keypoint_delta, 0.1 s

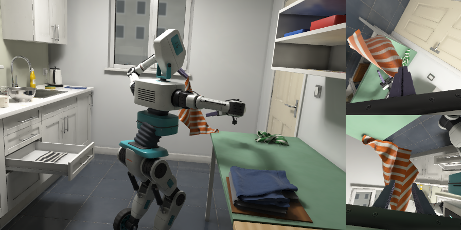R 298 385 1947, -60 35 72, -77 0 -64, 50. L 116 136 2160, 78 61 -11, 54 -59 60, 2. Base. Camera 1353, 1 20 98, 100 -7 0

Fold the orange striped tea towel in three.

R500500500500500500500500500 L501500500498502497503497502 B490499533
